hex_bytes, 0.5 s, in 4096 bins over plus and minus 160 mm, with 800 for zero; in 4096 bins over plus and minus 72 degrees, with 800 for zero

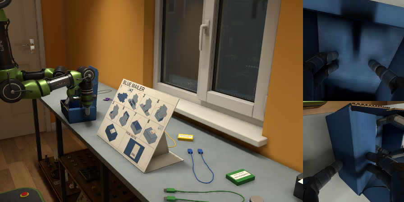R -352 469 1411, -27 76 60, -35 -65 67, 41, tips 0 -29 145, 12 30 147, -12 30 146. L -433 513 1531, 4 100 -8, 84 1 54, 54, tips 0 36 145, 12 -35 146, -12 -34 146. Base. Camera 533, 1 28 96, 100 -2 0

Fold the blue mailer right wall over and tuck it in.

7DA76B932A8F8547EBC0B80084B7F48007D87F48007B67F58048038018008008008FE800800800800800800800800800800800800
